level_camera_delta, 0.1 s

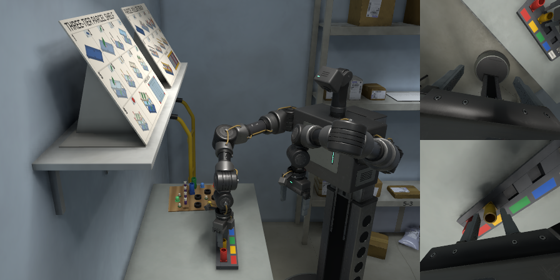R 48 991 1318, 0 100 0, 45 0 89, 44. L 316 774 1249, 0 100 0, -50 0 87, 110. Base. Camera 1060, 0 37 93, 100 1 0

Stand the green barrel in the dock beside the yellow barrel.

R497470512 L500500500 B500500500
